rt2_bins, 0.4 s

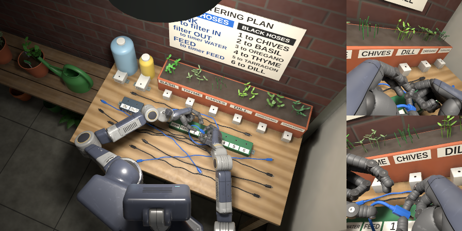R 500 144 950, -4 76 -64, 100 5 0, 2, tips 18 34 106, 19 57 108, 7 45 62, -10 43 56, -22 42 51. L 497 170 1003, 0 -86 -52, -100 -1 2, 32, tips 15 -24 124, 24 -70 126, 6 -71 125, -10 -41 66, -22 -39 60. Base. Camera -24 -114 2372, 33 27 -91, 61 -79 -2

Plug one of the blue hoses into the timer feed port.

0 128 128 128 128 128 128 255 128 128 128 128 128 128 128 128 128 128 128 128 128 128 128 128 125 121 127 129 126 193 128 125 128 128 132 128 128 132 128 128 128 128 128 128 128 128 128 128
